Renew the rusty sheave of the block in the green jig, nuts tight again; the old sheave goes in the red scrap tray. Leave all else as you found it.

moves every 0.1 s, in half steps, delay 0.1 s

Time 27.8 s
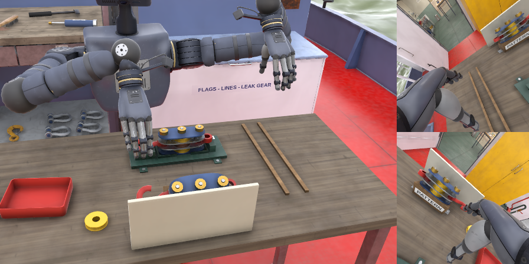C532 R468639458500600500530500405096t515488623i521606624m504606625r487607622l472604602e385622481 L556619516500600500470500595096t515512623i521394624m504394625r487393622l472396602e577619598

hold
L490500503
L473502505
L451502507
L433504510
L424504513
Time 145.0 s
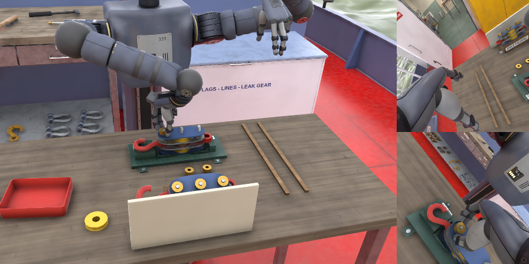C532 R478658502500600500452500587031t515524624i524570626m506569625r490540566l479539559e422586490 L554599532500600500465500594096t515512623i523394624m506394625r490460566l479461560e594592605

R498500500500610500500
R498498500500610498500
R498498502500612498500
R498500502500612498500
R500500502500610500500e432448534
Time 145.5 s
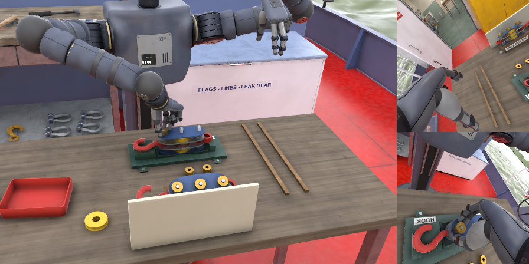C532 R477659501499600500551500586031t515524624i524570626m506569625r490540566l479539559e399583490 L554599532500600500465500594096t515512623i523394624m506394625r490460566l479461560e594592605

R500498502500594500500
R500498502498552498500
hold
hold
hold
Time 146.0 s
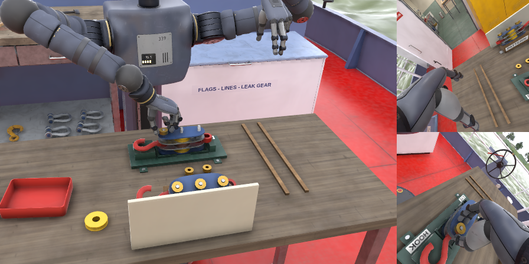C532 R478658502500600500588500548031t515524624i524570626m506569625r490540566l479539559e388573496 L554599532500600500465500594096t515512623i523394624m506394625r490460566l479461560e594592605

Rt500505500i500494500m500496500
R500500502500500500500
Rt500505500i500494500m500496500
Rt500504500i500494500m500496500
Rt500499500i500499500m500495500
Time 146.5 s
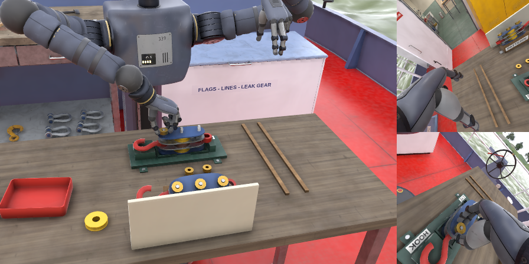C532 R478658502500600500588500548022t515528625i524564626m506565625r490540566l479539559e388573496 L554599532500600500465500594096t515512623i523394624m506394625r490460566l479461560e594592605

Rt500502499i499498499m500499500
Rt501508498i499496498m500498499r500500499l500500499
R498500500t501512497i499494498m500497498r500500497l500500497
R498500500500488500500l501500497
R500500500500456500500m500496498r500500497
R500498500500426500500t501509498r500500497l501501498
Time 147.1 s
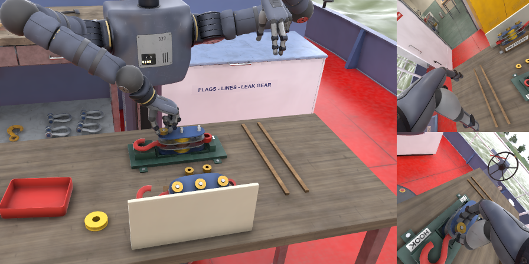C532 R477659502500600500584500555019t515529624i524563625m506565625r490540563l479539557e389574496 L554599532500600500465500594096t515512623i523394624m506394625r490460566l479461560e594592605

R500500500500408500500l500500498
R500500500500398502500r500500497l500500498
R500498500500394502500t500510497i499494498m500495498r500500497l500500498e587524481
R500500500500394500500t500512497i499493498l500501498
R500500502500394500500t500513496m500494498r499501498l500501498
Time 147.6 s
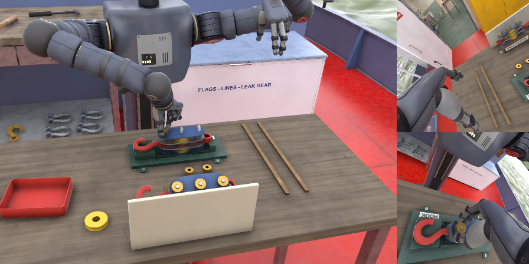C532 R477658501500600500511500599019t516530624i524562625m506564625r491540559l479540554e403585489 L554599532500600500465500594096t515512623i523394624m506394625r490460566l479461560e594592605

R500498502500394500500t500514496
R500500502500394502500r500501499l500501499e580502509
R500500502498394502500r500501499l500501499
R500498502498394500500
R500498502500394500500e545488515
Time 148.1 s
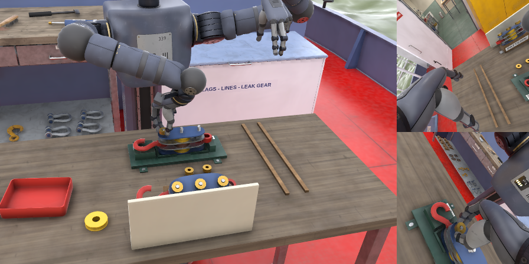C532 R478658501500600500424500565019t516530624i524562625m506564625r490541557l478541552e424587489 L554599532500600500465500594096t515512623i523394624m506394625r490460566l479461560e594592605

R498500502500394500500t499514496r500501499
R498500502498394500500
R498498502498394500500
R498498502498394500500e497474510
R498500500498394500500
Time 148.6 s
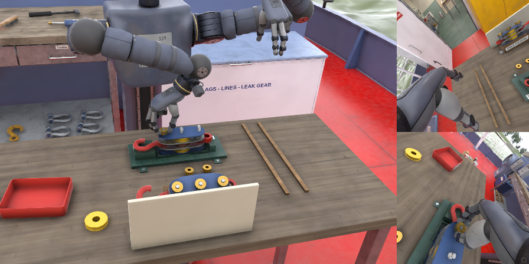C532 R478658501500600501404500473019t516530624i524562625m506564625r490542556l478541551e431585492 L554599532500600500465500594096t515512623i523394624m506394625r490460566l479461560e594592606

R498500500498394500500
R498498502500394500500
R498500500500394500500e442482495
R498500500500394500500
R498498500500394500500
